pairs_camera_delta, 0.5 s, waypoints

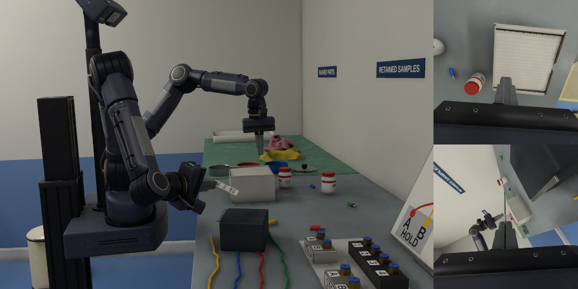R -15 102 1134, 59 3 81, -33 92 21, 0. L 155 24 1560, 8 98 16, -100 8 0, 0. Base. Camera 429, -4 -99 -15

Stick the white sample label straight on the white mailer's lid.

R: position x=+53 y=-34 z=+189 rotation rx=-0.1 ry=-6.2 rz=-1.1 grip=-1 | L: position x=+0 y=+0 z=+0 grip=+1
